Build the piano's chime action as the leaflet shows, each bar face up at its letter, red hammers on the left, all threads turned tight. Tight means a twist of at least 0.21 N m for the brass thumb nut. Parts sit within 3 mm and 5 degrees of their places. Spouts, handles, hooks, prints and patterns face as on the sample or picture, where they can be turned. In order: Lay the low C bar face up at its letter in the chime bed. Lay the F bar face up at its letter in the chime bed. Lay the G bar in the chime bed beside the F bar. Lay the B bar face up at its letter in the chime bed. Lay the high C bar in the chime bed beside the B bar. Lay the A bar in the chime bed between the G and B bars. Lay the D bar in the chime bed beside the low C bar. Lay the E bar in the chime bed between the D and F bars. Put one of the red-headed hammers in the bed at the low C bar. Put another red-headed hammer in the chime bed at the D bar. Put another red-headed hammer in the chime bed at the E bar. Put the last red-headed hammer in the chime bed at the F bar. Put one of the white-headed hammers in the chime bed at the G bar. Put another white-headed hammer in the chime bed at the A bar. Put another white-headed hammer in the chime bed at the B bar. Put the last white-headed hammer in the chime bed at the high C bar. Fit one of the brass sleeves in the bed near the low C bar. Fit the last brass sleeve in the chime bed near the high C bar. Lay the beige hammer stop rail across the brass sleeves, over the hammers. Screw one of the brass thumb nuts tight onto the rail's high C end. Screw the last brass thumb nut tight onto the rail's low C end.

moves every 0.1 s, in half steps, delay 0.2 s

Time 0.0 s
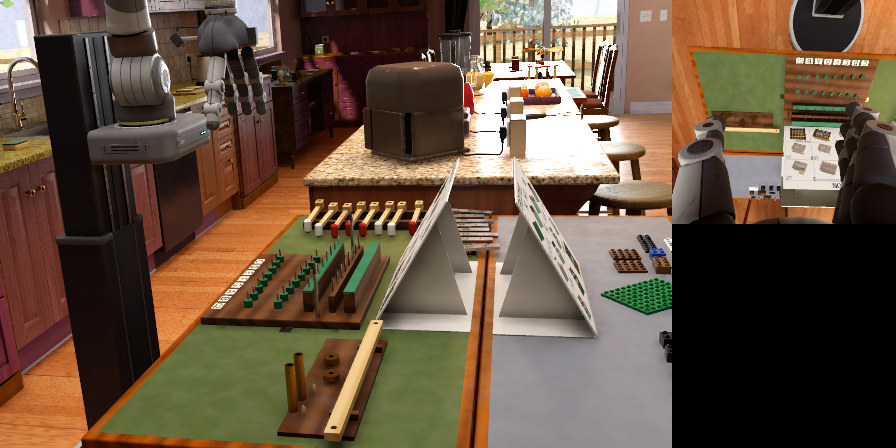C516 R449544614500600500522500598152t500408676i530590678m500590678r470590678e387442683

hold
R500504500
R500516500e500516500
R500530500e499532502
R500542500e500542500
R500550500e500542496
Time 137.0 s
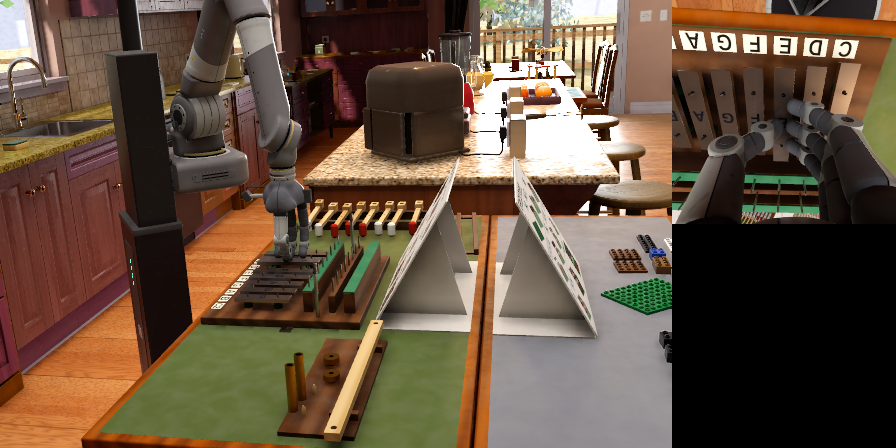C516 R465638682500600500521500598003t500487676i530512679m500513678r470514677e442479716

hold
R500502500
hold
hold
Rt500512494i500493497m500493497r500496498
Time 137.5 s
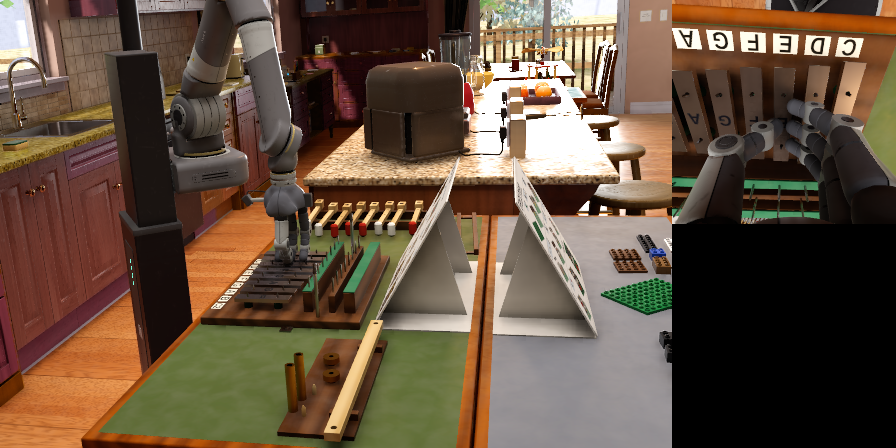C516 R466640682500600500521500598003t500487676i530513678m500513678r470514677e443480715

Rt500503497i500500498m500500498r500501499
Rt500492499i500507499m500507499r500507500
Rt500489500i500510500m500509500r500509501
Rt500488501i500509501m500509501
Rt500491501m500505501
Rt500497500
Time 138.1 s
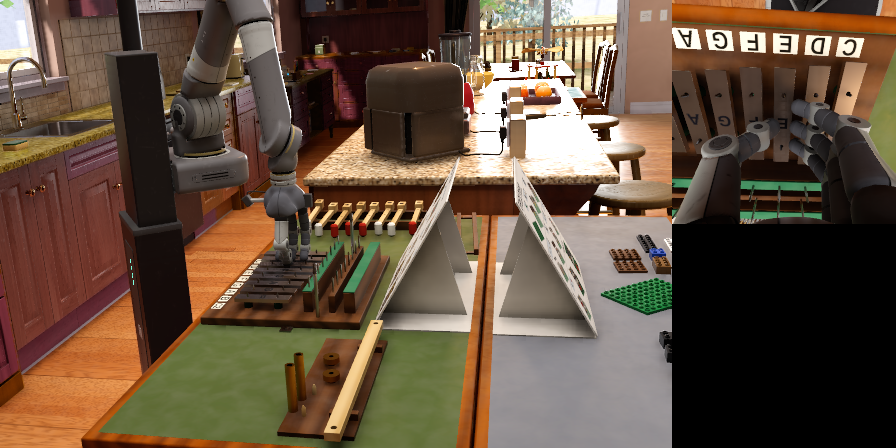C516 R465640682500600500521500598016t500480675i530520678m500520678r470520677e443480715

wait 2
R500498500
R500494500
R499486502
R499472502
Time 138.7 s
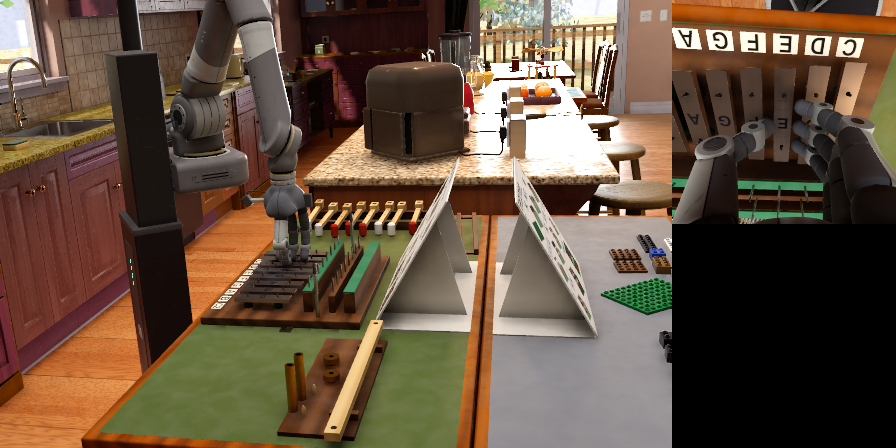C516 R465640682500600500521500598024t500475675i530522678m500522678r470522678e443480715

R500454500
R501434498
R500422500
R500422500
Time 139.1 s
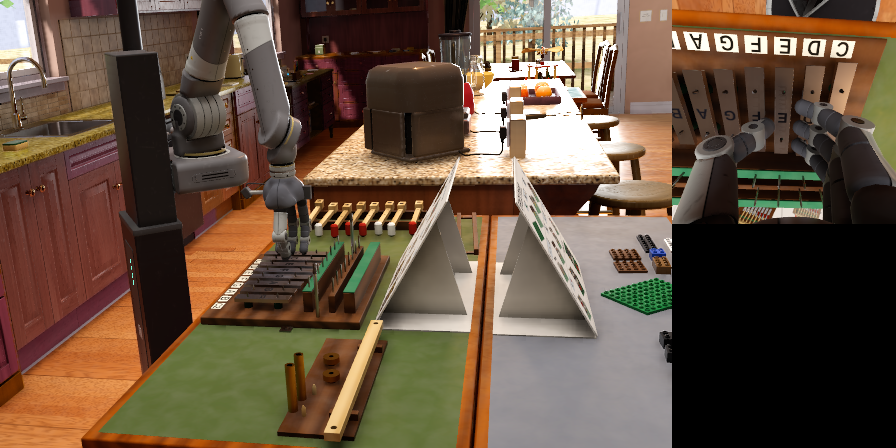C516 R465632682500600500521500598024t500475675i530523678m500523678r470522678e436475722

R500430500
R500446500
R500466500
R500482500
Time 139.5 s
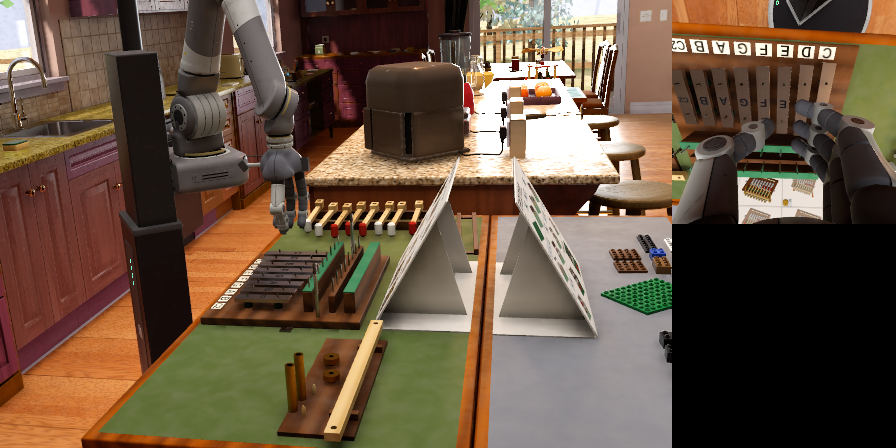C516 R465617682500600500521500598024t500475675i530523678m500523678r470522678e428470731

hold
hold
hold
B500500502
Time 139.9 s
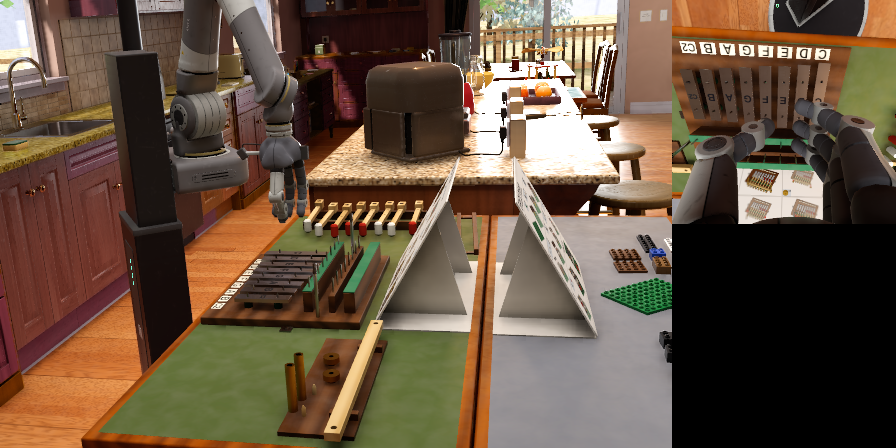C516 R465612682500600500521500598024t500475675i530523678m500523678r470522678e425469734

B500500510
B500500521
B500500532
R502500501 B500500541
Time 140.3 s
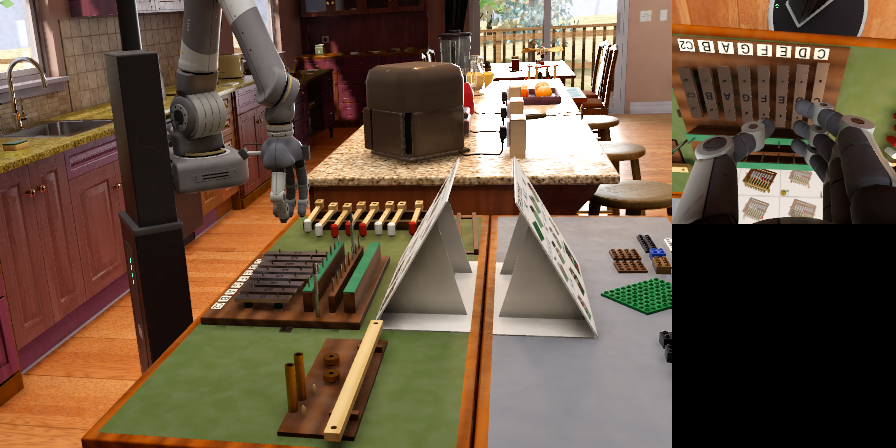C516 R467612685500600500518500598024t500475675i530523678m500523678r470522678e426469735

B500500550
B500500558
B500500564
B500500570
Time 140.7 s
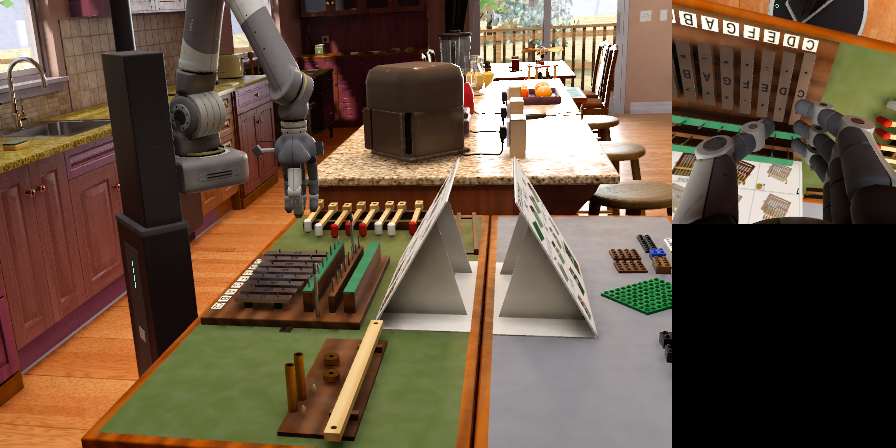C516 R476612696500600500503500600024t500475675i530523678m500523678r470522678e427469739

B500500575
B500500577
R499500502 B500500578
B500500578
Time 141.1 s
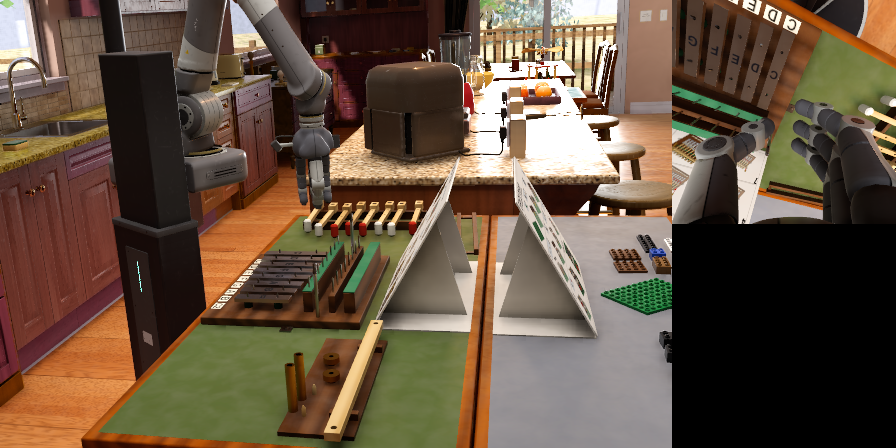C516 R484612713500600500484500599024t500475675i530523678m500523678r470522678e428469745

B500500577
B500500574
B500500569
B500500563
